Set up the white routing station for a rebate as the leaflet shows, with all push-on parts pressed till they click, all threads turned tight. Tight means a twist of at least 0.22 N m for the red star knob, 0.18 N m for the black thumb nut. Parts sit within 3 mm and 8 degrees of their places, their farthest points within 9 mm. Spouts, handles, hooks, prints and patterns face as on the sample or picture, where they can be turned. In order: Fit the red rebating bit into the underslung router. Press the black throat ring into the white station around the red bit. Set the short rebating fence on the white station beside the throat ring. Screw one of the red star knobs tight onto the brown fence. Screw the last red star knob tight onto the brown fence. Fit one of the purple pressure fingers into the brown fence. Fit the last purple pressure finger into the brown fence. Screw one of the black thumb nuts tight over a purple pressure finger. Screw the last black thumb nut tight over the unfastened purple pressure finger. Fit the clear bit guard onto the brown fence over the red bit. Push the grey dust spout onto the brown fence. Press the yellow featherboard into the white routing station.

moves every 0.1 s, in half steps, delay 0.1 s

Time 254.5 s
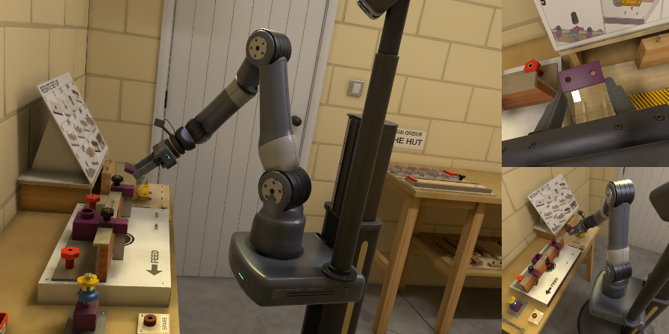C515 R428604575426564482476500597057e511501554

R547424443499502507500
R538440426499502507500
R531454413499502507500
R522470402499502507500
R516482396497500506500
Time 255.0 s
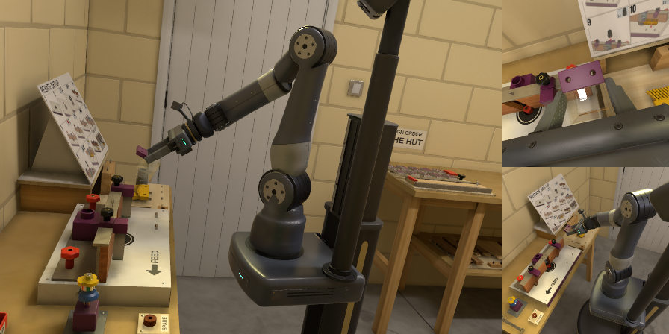C515 R439587556421559484480499598057e537496535

R515488395497500506500
R514490394
R511498394499500501500
R504508395497500497500
R494524403498500493500
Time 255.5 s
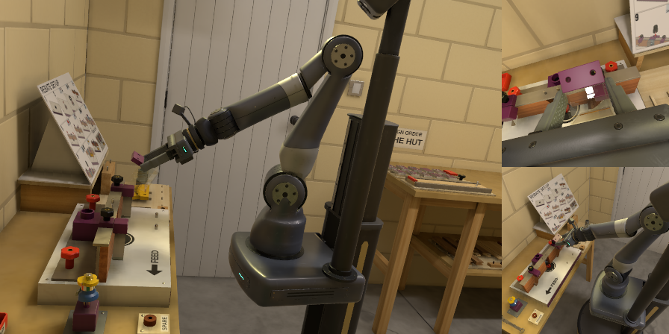C515 R442585528419557485481499598057e554498535

R483538411501500487500
R477546428501502484500
R478546448503502483500
R482538466503502486500
R482542472501500487500
